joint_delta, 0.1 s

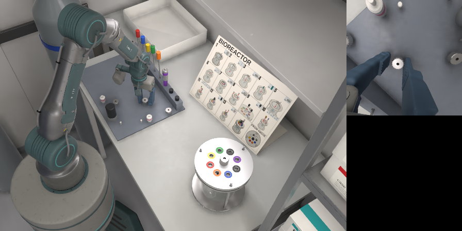R joints 0 31 119 0 30 -15, 498 4 21, 0 0 -100, -27 96 0, 34. Torso joints 174. Base. Camera -248 -668 1223, 50 34 -80, 56 -83 0

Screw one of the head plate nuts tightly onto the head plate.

R500500500500500500481 B500500500
